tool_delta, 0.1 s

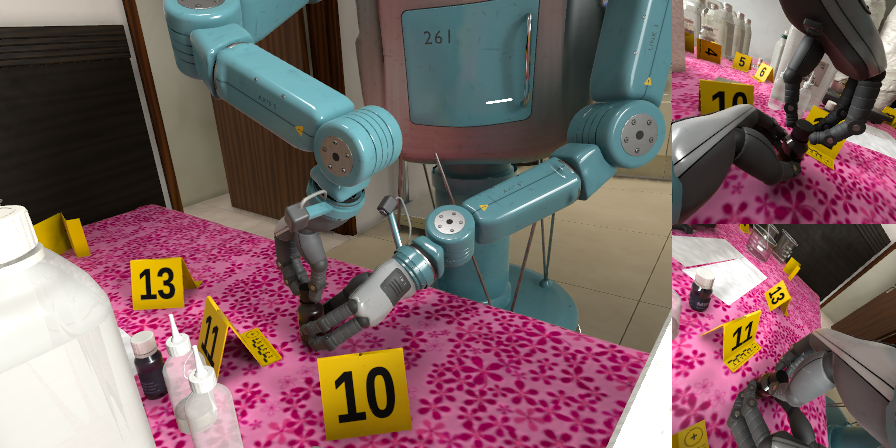R -64 279 510, 0 100 0, -64 0 77, 17, tips 15 31 124, 21 63 125, 4 64 125. L -58 333 510, -85 50 20, 23 0 97, 27, tips 15 -26 124, 22 -68 125, 5 -69 125. Camera 363, -3 35 93, 100 9 0

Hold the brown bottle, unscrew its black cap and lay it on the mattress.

R501499498500500500501t500499500i500501500m500501500 L500500500500500500485t502473491i499518494m499510497
